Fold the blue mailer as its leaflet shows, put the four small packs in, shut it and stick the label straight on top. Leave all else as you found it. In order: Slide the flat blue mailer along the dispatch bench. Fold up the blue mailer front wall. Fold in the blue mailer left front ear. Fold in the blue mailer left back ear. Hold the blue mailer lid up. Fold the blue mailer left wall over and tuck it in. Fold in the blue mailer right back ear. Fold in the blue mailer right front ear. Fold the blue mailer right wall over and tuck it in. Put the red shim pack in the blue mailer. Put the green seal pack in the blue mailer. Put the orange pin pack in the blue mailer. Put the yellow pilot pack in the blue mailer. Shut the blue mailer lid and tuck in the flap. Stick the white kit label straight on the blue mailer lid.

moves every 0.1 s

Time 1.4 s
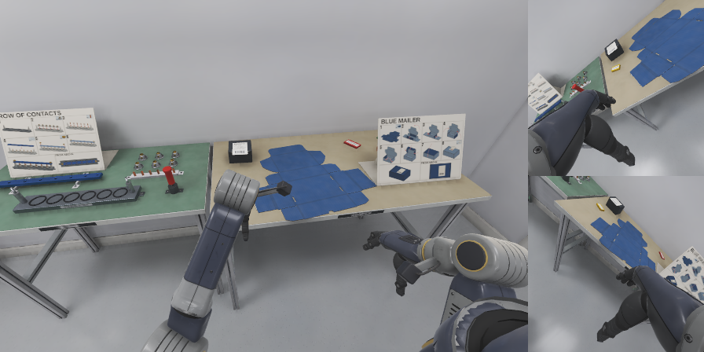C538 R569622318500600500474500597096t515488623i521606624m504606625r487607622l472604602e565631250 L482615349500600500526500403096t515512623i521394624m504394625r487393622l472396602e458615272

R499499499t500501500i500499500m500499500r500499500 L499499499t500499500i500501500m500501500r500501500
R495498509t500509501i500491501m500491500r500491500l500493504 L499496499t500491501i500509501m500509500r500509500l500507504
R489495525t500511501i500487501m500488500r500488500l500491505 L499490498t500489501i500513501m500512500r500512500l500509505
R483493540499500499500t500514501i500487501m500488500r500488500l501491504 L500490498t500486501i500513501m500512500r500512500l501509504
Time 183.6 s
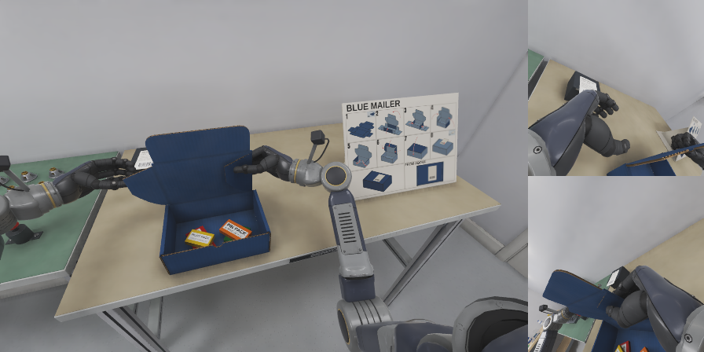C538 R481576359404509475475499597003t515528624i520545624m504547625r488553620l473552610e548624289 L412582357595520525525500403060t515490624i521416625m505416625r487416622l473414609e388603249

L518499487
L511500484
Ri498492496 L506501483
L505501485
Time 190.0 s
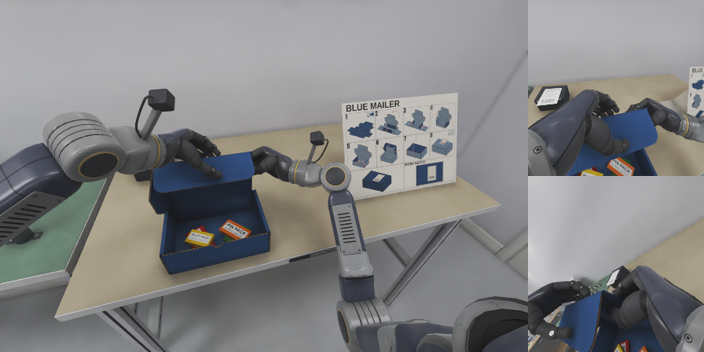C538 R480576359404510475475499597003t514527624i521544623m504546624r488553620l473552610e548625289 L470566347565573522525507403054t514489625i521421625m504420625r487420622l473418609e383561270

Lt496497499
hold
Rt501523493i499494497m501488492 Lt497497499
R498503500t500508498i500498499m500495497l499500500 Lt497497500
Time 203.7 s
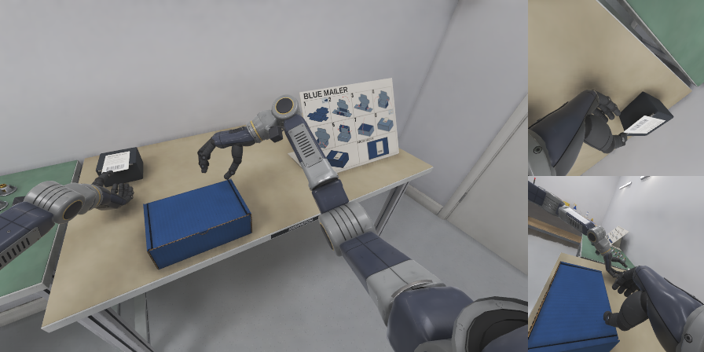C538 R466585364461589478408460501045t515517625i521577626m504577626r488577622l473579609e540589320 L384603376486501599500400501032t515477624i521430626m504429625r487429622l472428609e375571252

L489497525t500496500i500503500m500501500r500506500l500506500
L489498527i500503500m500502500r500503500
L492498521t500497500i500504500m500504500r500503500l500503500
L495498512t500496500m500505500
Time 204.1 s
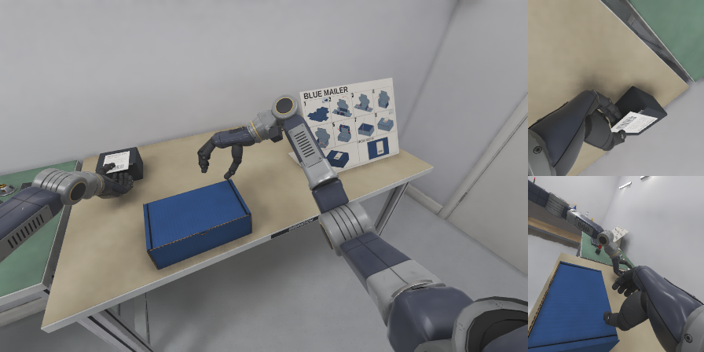C538 R466585364461589478408460501045t515517625i521577626m504577626r488577622l473579609e540589320 L379602386486501599500400501021t515472624i521436626m504435625r487436622l472434609e379570260

L498498505m500505500
L500499501i500503499m500501499
Lt500494498i500504498m500502499
Lt500499500i500499500m500501500
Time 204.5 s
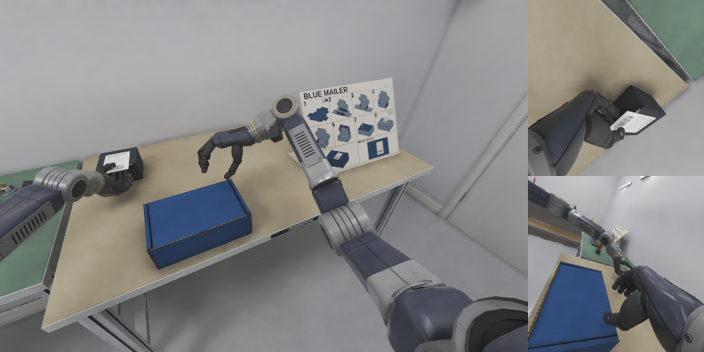C538 R466585364461589478408460501045t515517625i521577626m504577626r488577622l473579609e540589320 L379602387486501599500400501012t515467624i521441624m504438624r487438622l472436609e380570262

hold
Lt500498501i500505498m500503500
Lt500495500i500505499m500505498
Lt500493499i500505498m500505498
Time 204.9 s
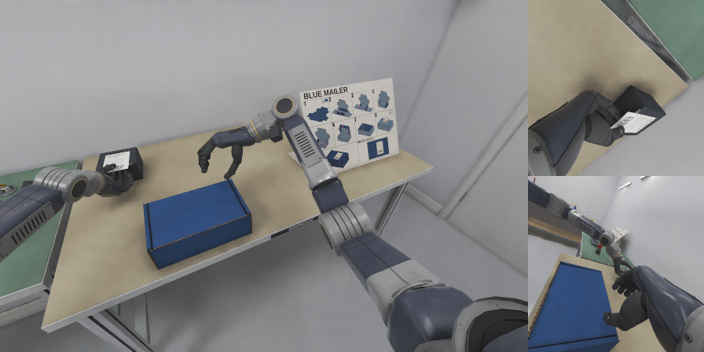C538 R466585364461589478408460501045t515517625i521577626m504577626r488577622l473579609e540589320 L379602387486501599500400501008t515465624i521444624m504441624r487438622l472436609e380570262

Lt501492499i500505498m500505498
Lt501492498i500505498m501505497
Lt502492498i500505498m501505497
Lt502490497i500505498m501505497
Lt501490496m500505497
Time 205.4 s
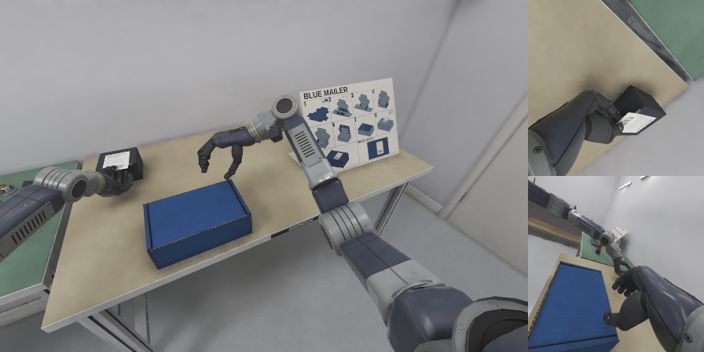C538 R466585364461589478408460501045t515517625i521577626m504577626r488577622l473579609e540589320 L379602387486501599500400501000t516459623i521447623m505447621r487438622l472436609e380570262

hold
Li499505498
hold
hold
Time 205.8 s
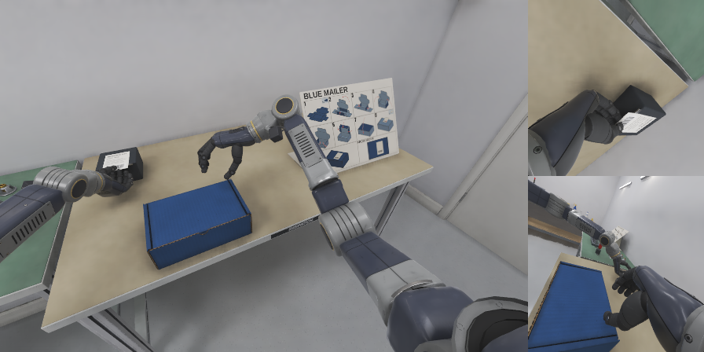C538 R466585364461589478408460501045t515517625i521577626m504577626r488577622l473579609e540589320 L379602387486501599500400501000t516458623i521447623m504447621r487438622l472436609e380570262

hold
hold
L501498498
hold
hold
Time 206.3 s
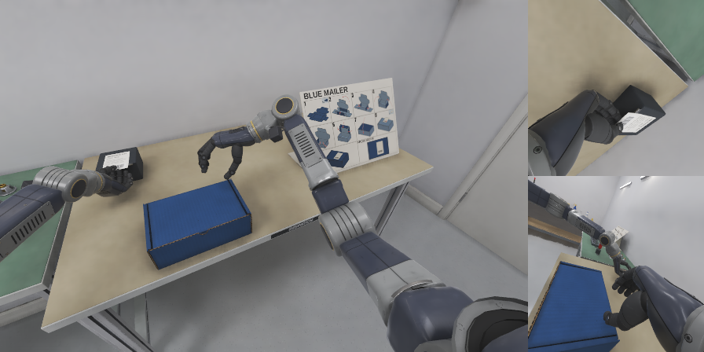C538 R466585364461589478408460501045t515517625i521577626m504577626r488577622l473579609e540589320 L379602387486501599500400501000t516458623i521447623m504447621r487438622l472436609e380570262

hold
R511497499508495489500t500503500i500498500m500499500r500496500l500495500 L501492498
R521495500515490478500t500514498i500493499m500496499 L502484497e499491500
R524493501517489475500t500504500i500498500m500498500l500496500 L505478490e495487493
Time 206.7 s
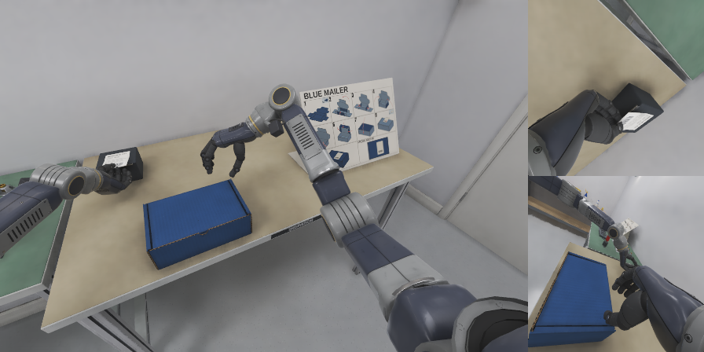C538 R471584364477596486403476490040t515520624i521574625m504576625r488574622l473576609e541582322 L379599387486501599500400501000t516458623i521447623m504448620r487438622l472436609e379568261

R523495500516490477500t501514497i499492499m500495499 L509476481e492488488
R514497499510494486500t500496500i500500501m500498500 L517471474e490486482
R505498499503498495500 L526468470e491480484
Rt499493501i500503500 L537468472498500499500e495479490
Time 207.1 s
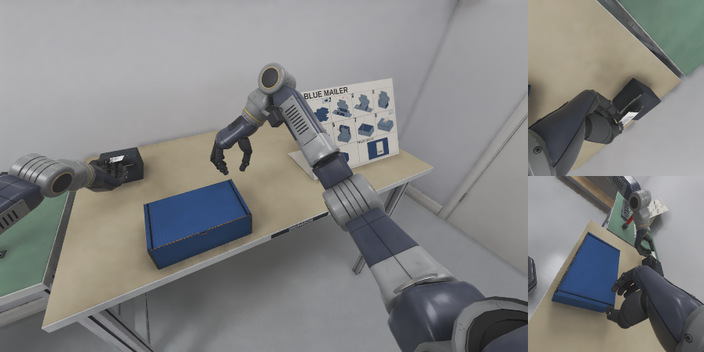C538 R477583366500600500402500479032t516525623i521571626m504572625r488573622l473575609e541574324 L386587377486501599500400501000t516458623i521447623m504448620r487438622l472436609e375561254

L545469475497500499500e500478499
Rt500499501 L551472478497499498500e504476506
L554477478496499498500e507480512
R501499499 L555480478496499498500e510480516
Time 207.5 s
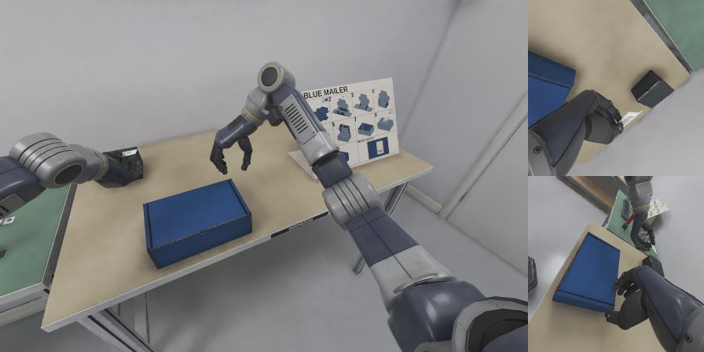C538 R477583366500600500402500479036t515521624i521572625m504572625r488573622l473575609e541574324 L406575366485506599497400506000t516458623i521447623m504448620r487438622l472436609e376551255

L555485477496499498500
L556493475496499498500
L555500474497499498500
L554508474497499498500
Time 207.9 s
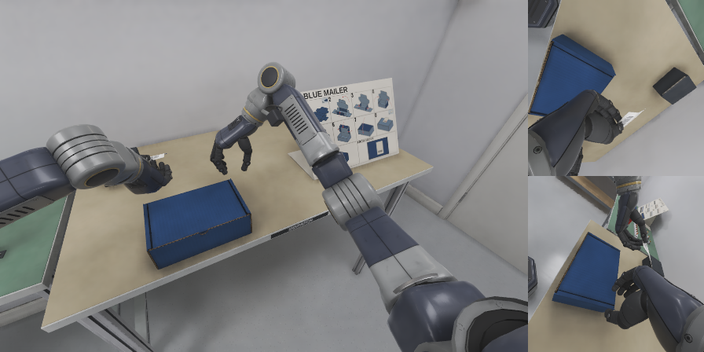C538 R477583366500600500402500479036t515521625i521572625m504572625r488573622l473575609e541574324 L430573356483512598494401512000t516458623i521447623m504448620r487438622l472436609e381544263

L553513474496499499500e521493528
L551517474496499499500e524494529
L549518475497499498500
L543516477497499498500
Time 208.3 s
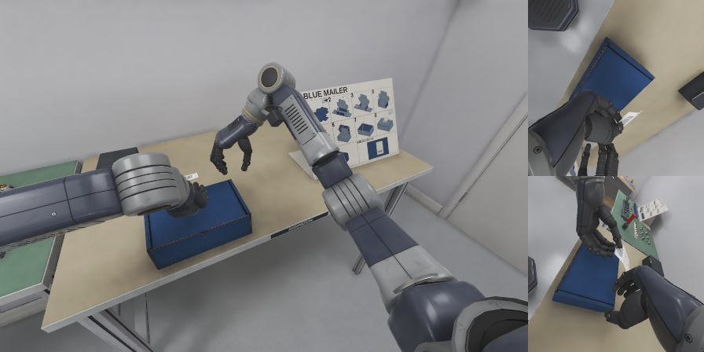C538 R477583366500600500402500479036t515521625i521572625m504572625r488573622l473575609e541574324 L452580345482518597492402516000t516458623i521447623m504448620r487438622l472436609e392542276

L535511482497500499500
L520506489
hold
hold
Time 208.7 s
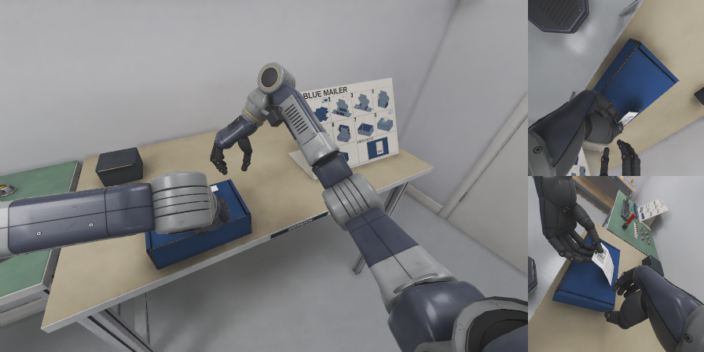C538 R477583366500600500402500479036t515521625i521572625m504572625r488573622l473575609e541574324 L462583340482520596491402519000t516458623i521447623m504448620r487438622l472436609e398543282

hold
hold
hold
hold
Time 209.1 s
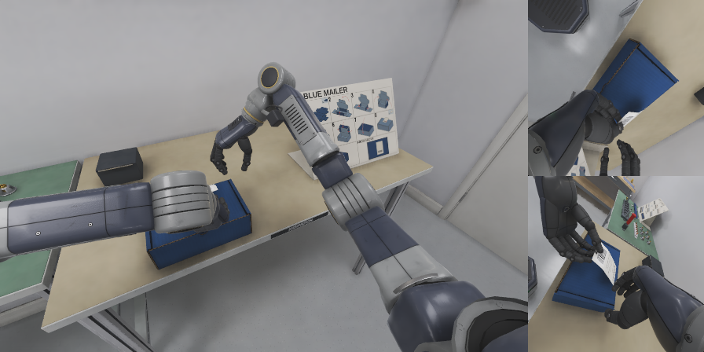C538 R477583366500600500402500479036t515521625i521572625m504572625r488573622l473575609e541574324 L462583340482520596491402519000t516458623i521447623m504448620r487438622l472436609e398543282

L500500500
hold
hold
hold
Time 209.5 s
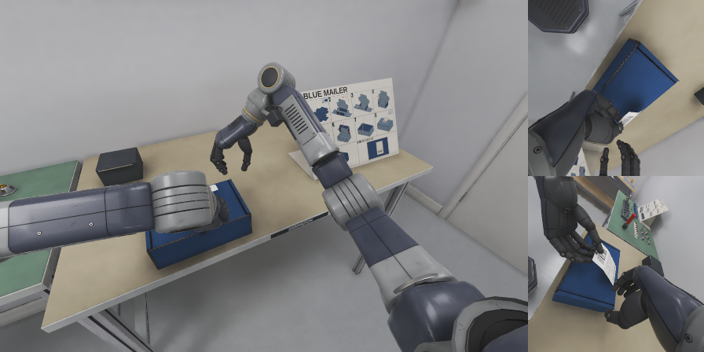C538 R477583366500600500402500479036t515521625i521572625m504572625r488573622l473575609e541574324 L462583340482520596491402519000t516458623i521447623m504448620r487438622l472436609e398543282

R492503497 L500505504499498502500
R483507495 L499512508499497503500
R478510494 L500514504499498502500
R477510493 L501512497
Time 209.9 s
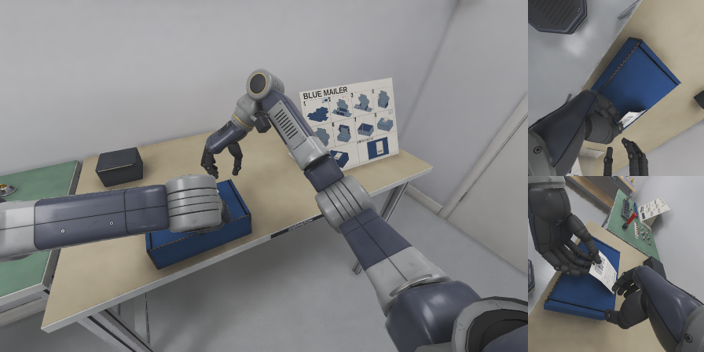C538 R470587364500600500402500479036t515521625i521572625m504572625r488573622l473575609e537575324 L461588342479521595493402520000t516458623i521447623m504448620r487438622l472436609e401544284

R479509493 L502511493
R483507494 L503510493
R490503496 L502506496
R497501498
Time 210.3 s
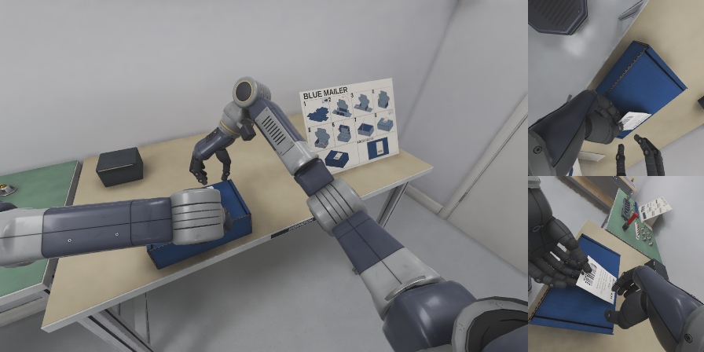C538 R464589362500600500402500479036t515521625i521572625m504572625r488573622l473575609e533576323 L462592340479521595493402520000t516458623i521447623m504448620r487438622l472436609e401547285

hold
hold
R486502491 L501499498500499500500
R473505483 L500499497
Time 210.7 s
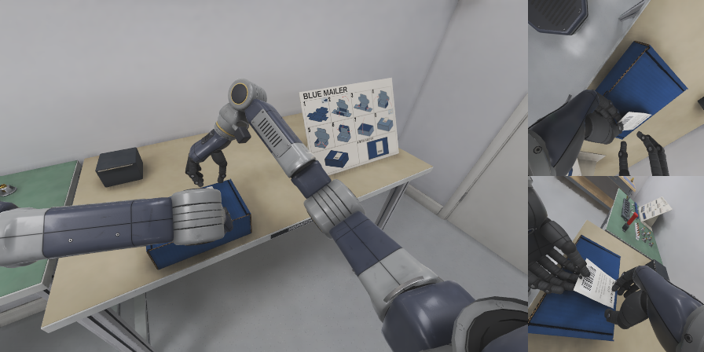C538 R459590360500600500402500479036t515521625i521572625m504572625r488573622l473575609e532577323 L462592340478521595493402520000t516458623i521447623m504448620r487438622l472436609e401547285

R475509484 L500499496500499500500e501497500
R485512490 L500500496
R494513495
R500512497
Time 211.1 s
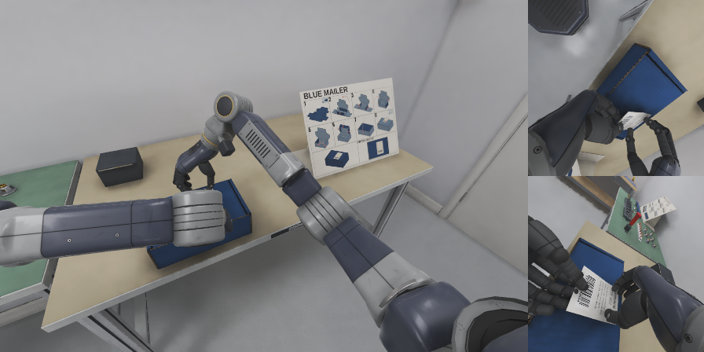C538 R454596357500600500402500479036t515521625i521572625m504572625r488573622l473575609e529580321 L462592339478521595493402520000t516459623i521447623m504449620r487438622l472436609e402545285

R502512498
R502511499 L500499499
R502507499
hold
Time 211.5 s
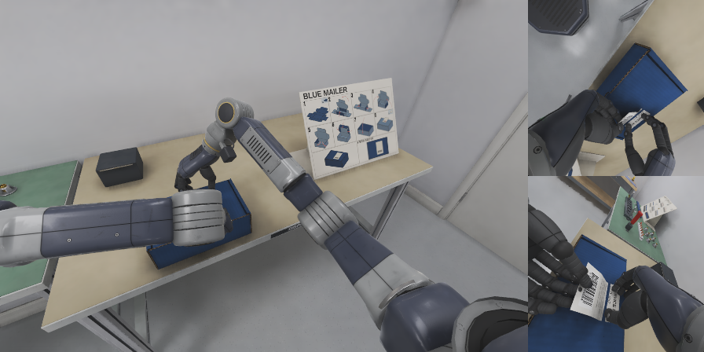C538 R454598357500600500402500479035t516522624i521573625m504572625r488573622l473575609e529583321 L462592340478522595493402521000t516459623i521447623m504448620r487438622l472436609e401546285

Rt499499500
Rm500500501
Lt501493497i500504498
R501507500 Lt500498499i500501499m500501499
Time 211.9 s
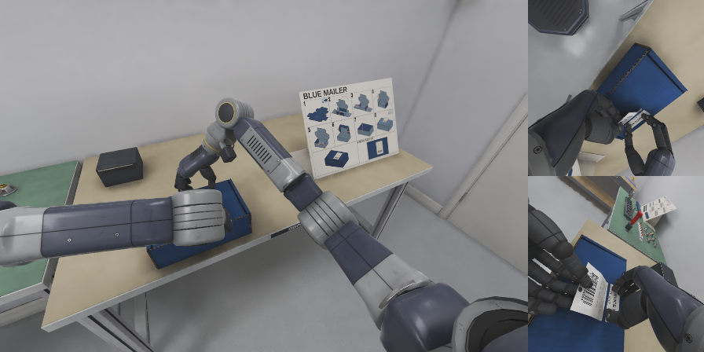C538 R454598357500600500402500479035t515522624i521572625m504572625r488573622l473575609e529583321 L462592340478522595493402521000t516459623i521447623m504448620r487438622l472436609e402546285

R501508500i501500501m500501501 Lt500501500i500499500m500499500r500499500l500499500
Lt500502500i500498500m500498500r500497500l500497500
L500499499t500503500i500496501m500496501r500496500l500496500
L500498499t500504500i500495501m500495501r500495500l500495500
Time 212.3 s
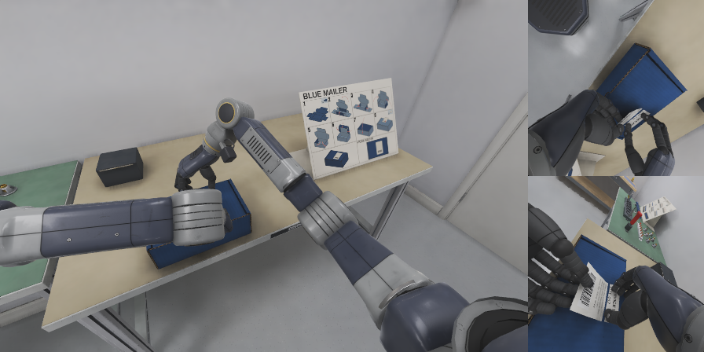C538 R453598357499600500402499479035t516521624i521572626m504572625r488573622l473575609e529583321 L462592340478521595493402520000t516461623i521445623m504447620r487436622l472434609e401546285

Li500495501m500495501r500498500l500499500
Rt498499500 L500498500m500496500
Rm499502501 L500499499i500498500r500501500
L502499495m500497500
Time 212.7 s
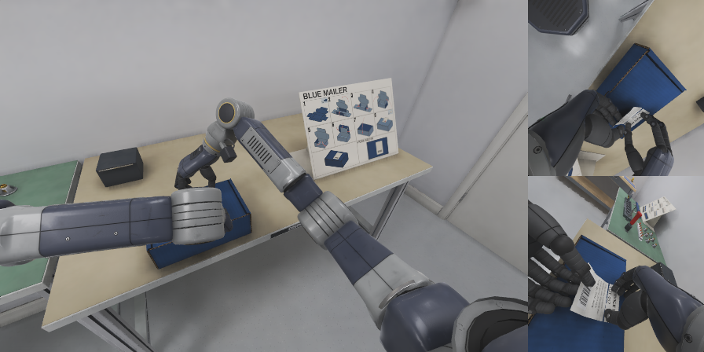C538 R453598357499600500402499479035t516521624i521572626m504572625r488573622l473575609e529583321 L462591339478521595493402520008t516464623i521440624m504443620r487434622l472433609e401545285

L504499491
Ri500501500 L505499488i500501499
Rt497500500m500503501 L507498487
R502508499 L508497484i500505498m500503499
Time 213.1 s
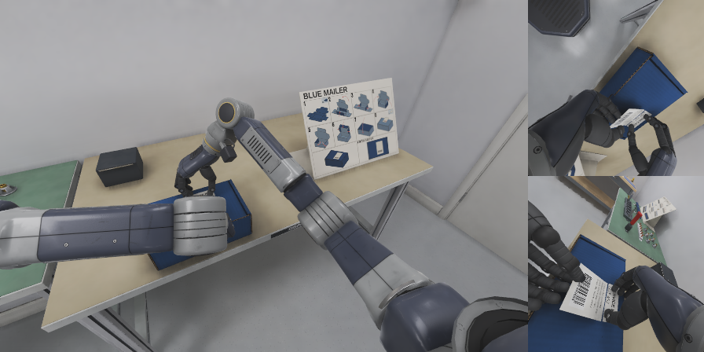C538 R454598356499600500402499479036t516521624i521572625m504571625r488573622l473575609e529583321 L464591336477521595493402520012t516464623i521436624m504438622r487434622l472433609e403545286

L510496482i500506498m500504499
L511496480i500508497m500506498
Ri499502500 L511496479500500500500i499510496m500504499
L507497486i499509497
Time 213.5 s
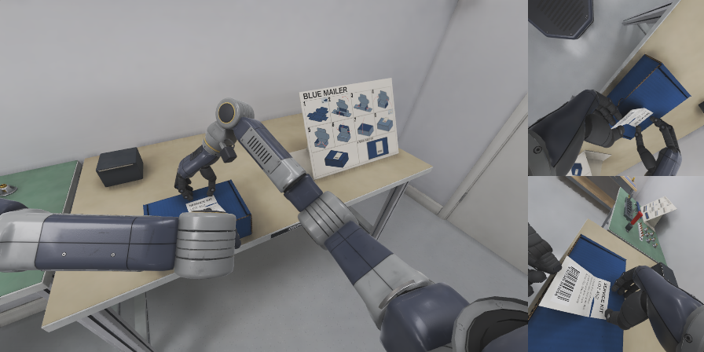C538 R454598357499600500402499479036t515521624i521572625m504573625r488573622l473575609e529583321 L468589328478521595493402520007t516464623i521442622m504443620r487434622l472433609e406544288

Rt497500501 Lt500503500i500503499m500500501
R501508501 Lt500505501i500496503m500496503
Ri500499500 Li500494504m500494504r500501500
Rm500501501 Lt500504501i500494503m500494503
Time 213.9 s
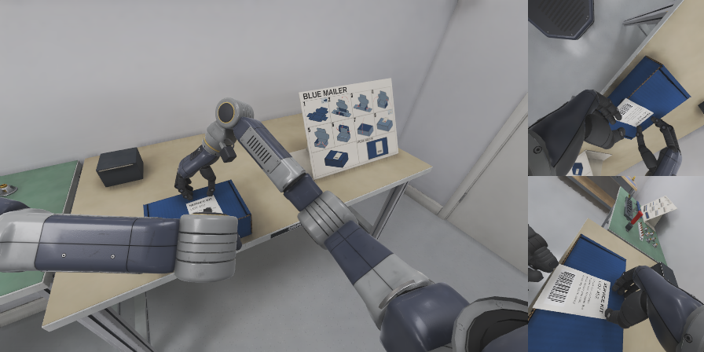C538 R454598357500600501402500479036t515522625i521573625m504573625r488573622l473575609e529583321 L468589328477521595493402520015t516469624i521439625m504439624r487435622l472433609e407544288

Lm500496502
Rt498499500 Li500498500
Rt498498500 L500501501
Li500499500m500499500
Rm501500501
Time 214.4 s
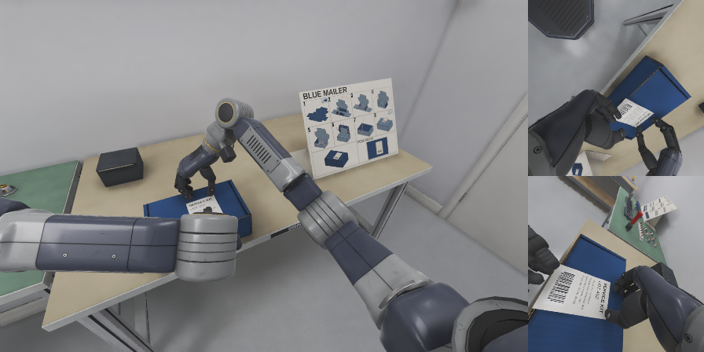C538 R454598357500600501402500479036t515522625i521572625m504573625r488573622l473575609e529583321 L468590328477521595493402520019t515470624i521436625m504436625r487435622l472433609e407544288

hold
hold
L498508491
Rm500501501 L495516484e497504499
Re504501500 L495520488
